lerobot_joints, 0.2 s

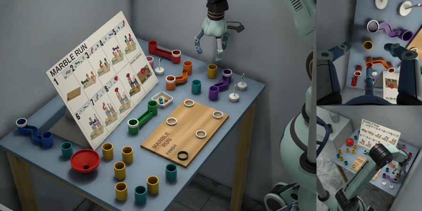R joints 19 34 102 5 37 -103, 456 -164 117, 0 0 -100, 16 99 0, 85, tips 0 -56 147, 42 24 147, -42 24 147. Torso joints 272. Base. Camera -347 1207 1202, 47 -60 -65, -80 -61 -1
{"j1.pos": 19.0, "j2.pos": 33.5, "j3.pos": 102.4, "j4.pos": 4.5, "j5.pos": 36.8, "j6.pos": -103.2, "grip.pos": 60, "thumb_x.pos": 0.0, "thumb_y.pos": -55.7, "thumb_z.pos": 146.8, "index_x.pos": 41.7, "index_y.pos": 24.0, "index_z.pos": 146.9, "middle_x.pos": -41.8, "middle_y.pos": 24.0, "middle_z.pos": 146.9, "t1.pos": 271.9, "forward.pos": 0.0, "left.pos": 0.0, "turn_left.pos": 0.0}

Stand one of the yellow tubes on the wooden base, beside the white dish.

{"j1.pos": 19.3, "j2.pos": 36.4, "j3.pos": 102.3, "j4.pos": 5.3, "j5.pos": 33.4, "j6.pos": -103.7, "grip.pos": 47, "thumb_x.pos": 0.0, "thumb_y.pos": -47.7, "thumb_z.pos": 146.8, "index_x.pos": 31.7, "index_y.pos": 18.0, "index_z.pos": 146.9, "middle_x.pos": -31.8, "middle_y.pos": 18.0, "middle_z.pos": 146.9, "t1.pos": 271.9, "forward.pos": 0.0, "left.pos": 0.0, "turn_left.pos": 0.0}
